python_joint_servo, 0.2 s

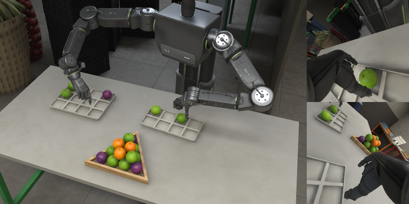R joints 86 70 -108 92 127 -52 -75, 471 -320 115, 0 0 -100, 23 97 0, 47, tips 12 -2 104, 13 80 106, 5 36 62, -8 34 55, -18 33 50. L joints 45 60 -82 135 82 -59 -55, 236 110 74, 0 0 -100, 51 86 0, 47, tips 13 1 105, 12 -80 105, 5 -37 62, -8 -33 55, -18 -33 50. Torso joints 781. Base. Camera 1379 689 1191, -64 -42 -64, -56 83 1
right.servo_j([1.499, 1.230, -1.888, 1.599, 2.217, -0.899, -1.318])
right.gripper.move(0.047)
right.move_thumb(0.012, -0.002, 0.104)
right.move_index(0.013, 0.080, 0.106)
right.move_middle(0.005, 0.036, 0.062)
right.move_ring(-0.008, 0.034, 0.055)
right.move_little(-0.018, 0.033, 0.050)
left.servo_j([0.784, 1.048, -1.423, 2.362, 1.429, -1.036, -0.955])
left.gripper.move(0.047)
left.move_thumb(0.013, 0.001, 0.105)
left.move_index(0.012, -0.080, 0.105)
left.move_middle(0.005, -0.037, 0.062)
left.move_ring(-0.008, -0.033, 0.055)
left.move_little(-0.018, -0.033, 0.050)
torso.move(0.781)
base.move(0.000, 0.000, 0.000)

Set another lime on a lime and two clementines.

right.servo_j([1.443, 1.313, -1.867, 1.481, 2.298, -0.971, -1.489])
right.gripper.move(0.048)
right.move_index(0.013, 0.081, 0.106)
right.move_middle(0.005, 0.037, 0.062)
right.move_ring(-0.008, 0.034, 0.056)
left.servo_j([0.782, 1.046, -1.424, 2.359, 1.427, -1.035, -0.957])
left.move_thumb(0.012, 0.002, 0.105)
torso.move(0.782)
